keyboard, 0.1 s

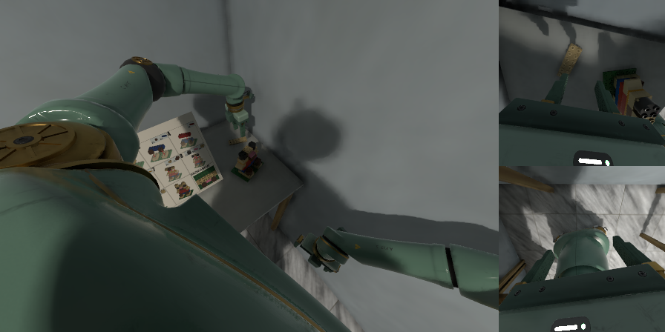R 224 680 85, 0 100 0, 77 0 -64, 110. L -46 525 574, 6 100 1, 56 -2 -83, 51. Base. Head 40 54. Camera 1389, 0 81 58, 100 0 0

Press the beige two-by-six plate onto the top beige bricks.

L> a4 f13 w7 e4
